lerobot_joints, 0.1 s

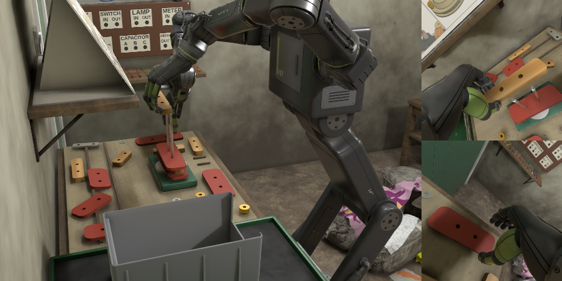R joints 95 41 -115 117 72 -105 163, 401 -254 58, 0 -1 -100, 8 -100 1, 67, tips 15 6 124, 21 88 126, 4 88 125, -13 89 122, -27 90 109. L joints 130 28 -119 114 81 -60 87, 479 61 241, 0 -6 -100, -100 4 0, 25, tips 16 -28 123, 19 -69 125, 4 -68 125, -12 -63 121, -28 -75 110. Torso joints 467. Base. Camera 701 1181 630, -27 -88 -40, -95 30 -1
{"right_j1.pos": 95.1, "right_j2.pos": 40.6, "right_j3.pos": -114.7, "right_j4.pos": 117.2, "right_j5.pos": 72.1, "right_j6.pos": -104.9, "right_j7.pos": 162.9, "right_grip.pos": 70, "right_thumb_x.pos": 14.8, "right_thumb_y.pos": 5.8, "right_thumb_z.pos": 124.5, "right_index_x.pos": 20.6, "right_index_y.pos": 88.4, "right_index_z.pos": 125.9, "right_middle_x.pos": 4.4, "right_middle_y.pos": 88.2, "right_middle_z.pos": 125.2, "right_ring_x.pos": -12.5, "right_ring_y.pos": 88.9, "right_ring_z.pos": 121.7, "right_little_x.pos": -27.2, "right_little_y.pos": 89.8, "right_little_z.pos": 109.0, "left_j1.pos": 129.9, "left_j2.pos": 27.7, "left_j3.pos": -119.1, "left_j4.pos": 113.7, "left_j5.pos": 80.9, "left_j6.pos": -59.6, "left_j7.pos": 87.4, "left_grip.pos": 26, "left_thumb_x.pos": 16.4, "left_thumb_y.pos": -28.2, "left_thumb_z.pos": 123.4, "left_index_x.pos": 19.2, "left_index_y.pos": -68.6, "left_index_z.pos": 124.7, "left_middle_x.pos": 3.5, "left_middle_y.pos": -68.4, "left_middle_z.pos": 124.9, "left_ring_x.pos": -12.2, "left_ring_y.pos": -63.0, "left_ring_z.pos": 121.2, "left_little_x.pos": -27.7, "left_little_y.pos": -75.2, "left_little_z.pos": 109.6, "t1.pos": 467.2, "forward.pos": 0.0, "left.pos": 0.0, "turn_left.pos": 0.0}

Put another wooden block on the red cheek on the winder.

{"right_j1.pos": 95.0, "right_j2.pos": 40.3, "right_j3.pos": -114.6, "right_j4.pos": 117.0, "right_j5.pos": 72.2, "right_j6.pos": -104.9, "right_j7.pos": 162.9, "right_grip.pos": 70, "right_thumb_x.pos": 14.9, "right_thumb_y.pos": 5.9, "right_thumb_z.pos": 124.5, "right_index_x.pos": 20.6, "right_index_y.pos": 88.2, "right_index_z.pos": 125.9, "right_middle_x.pos": 4.4, "right_middle_y.pos": 88.3, "right_middle_z.pos": 125.2, "right_ring_x.pos": -12.5, "right_ring_y.pos": 88.3, "right_ring_z.pos": 121.7, "right_little_x.pos": -27.2, "right_little_y.pos": 90.5, "right_little_z.pos": 109.0, "left_j1.pos": 129.8, "left_j2.pos": 27.9, "left_j3.pos": -119.0, "left_j4.pos": 113.5, "left_j5.pos": 81.3, "left_j6.pos": -59.5, "left_j7.pos": 86.9, "left_grip.pos": 11, "left_thumb_x.pos": 19.4, "left_thumb_y.pos": -69.0, "left_thumb_z.pos": 103.4, "left_index_x.pos": 19.8, "left_index_y.pos": -41.7, "left_index_z.pos": 114.7, "left_middle_x.pos": 4.4, "left_middle_y.pos": -54.8, "left_middle_z.pos": 119.9, "left_ring_x.pos": -11.8, "left_ring_y.pos": -61.3, "left_ring_z.pos": 120.8, "left_little_x.pos": -27.6, "left_little_y.pos": -75.4, "left_little_z.pos": 109.6, "t1.pos": 467.2, "forward.pos": 0.1, "left.pos": -0.1, "turn_left.pos": 0.0}
